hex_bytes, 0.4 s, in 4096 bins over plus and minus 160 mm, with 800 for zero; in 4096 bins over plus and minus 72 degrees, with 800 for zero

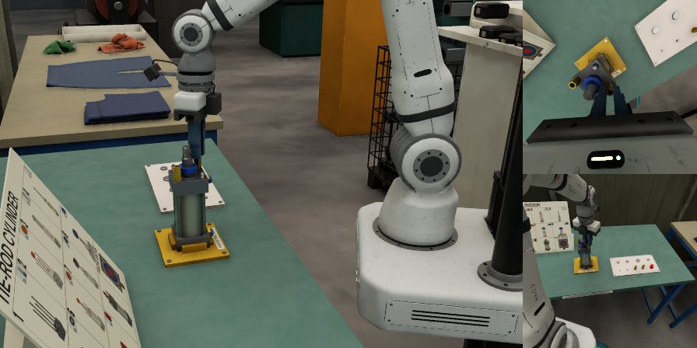R -118 381 1022, -1 100 -1, 22 1 97, 12. Base. Camera 573, 0 39 92, 100 -1 0

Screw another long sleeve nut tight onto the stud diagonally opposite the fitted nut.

8008008007FD800C95F12800800800
